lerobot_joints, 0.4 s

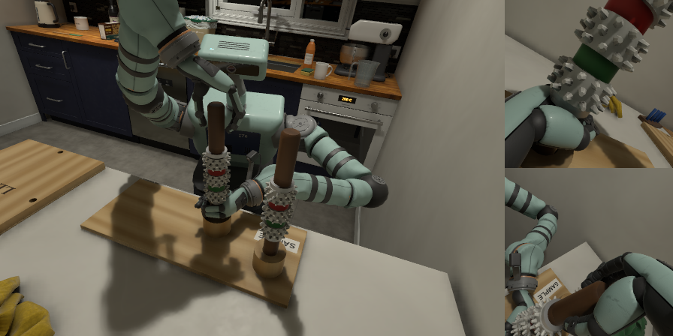R joints 139 26 -31 33 146 -137 22, 576 19 1160, -4 1 -100, 9 100 1, 37, tips 13 14 105, 18 65 106, 3 64 105. L joints 84 60 -51 123 39 -37 150, 567 -28 956, 0 -99 -16, -100 0 0, 0, tips 19 -52 89, 19 -33 64, 5 -27 62. Torso joints 75. Base. Camera 1020 103 1360, -84 -3 -54, -8 99 8
{"right_j1.pos": 138.9, "right_j2.pos": 26.0, "right_j3.pos": -31.1, "right_j4.pos": 32.9, "right_j5.pos": 146.1, "right_j6.pos": -137.3, "right_j7.pos": 22.1, "right_grip.pos": 46, "right_thumb_x.pos": 13.0, "right_thumb_y.pos": 14.2, "right_thumb_z.pos": 104.7, "right_index_x.pos": 18.0, "right_index_y.pos": 64.5, "right_index_z.pos": 105.8, "right_middle_x.pos": 2.8, "right_middle_y.pos": 63.7, "right_middle_z.pos": 104.9, "left_j1.pos": 84.1, "left_j2.pos": 60.2, "left_j3.pos": -51.2, "left_j4.pos": 123.1, "left_j5.pos": 39.2, "left_j6.pos": -37.3, "left_j7.pos": 149.6, "left_grip.pos": 0, "left_thumb_x.pos": 18.7, "left_thumb_y.pos": -51.7, "left_thumb_z.pos": 89.2, "left_index_x.pos": 19.5, "left_index_y.pos": -32.6, "left_index_z.pos": 63.8, "left_middle_x.pos": 5.0, "left_middle_y.pos": -26.6, "left_middle_z.pos": 62.2, "t1.pos": 74.8, "forward.pos": 0.0, "left.pos": 0.0, "turn_left.pos": 0.0}

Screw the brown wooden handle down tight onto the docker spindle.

{"right_j1.pos": 138.8, "right_j2.pos": 26.0, "right_j3.pos": -31.1, "right_j4.pos": 33.0, "right_j5.pos": 145.9, "right_j6.pos": -137.0, "right_j7.pos": 22.2, "right_grip.pos": 36, "right_thumb_x.pos": 13.0, "right_thumb_y.pos": 19.2, "right_thumb_z.pos": 104.7, "right_index_x.pos": 18.0, "right_index_y.pos": 58.5, "right_index_z.pos": 105.8, "right_middle_x.pos": 3.8, "right_middle_y.pos": 60.2, "right_middle_z.pos": 105.9, "left_j1.pos": 84.8, "left_j2.pos": 60.7, "left_j3.pos": -51.7, "left_j4.pos": 122.9, "left_j5.pos": 40.0, "left_j6.pos": -36.8, "left_j7.pos": 148.9, "left_grip.pos": 0, "left_thumb_x.pos": 22.5, "left_thumb_y.pos": -70.2, "left_thumb_z.pos": 71.9, "left_index_x.pos": 18.4, "left_index_y.pos": -29.9, "left_index_z.pos": 61.6, "left_middle_x.pos": 5.2, "left_middle_y.pos": -27.1, "left_middle_z.pos": 59.8, "t1.pos": 74.8, "forward.pos": 0.0, "left.pos": 0.0, "turn_left.pos": 0.0}
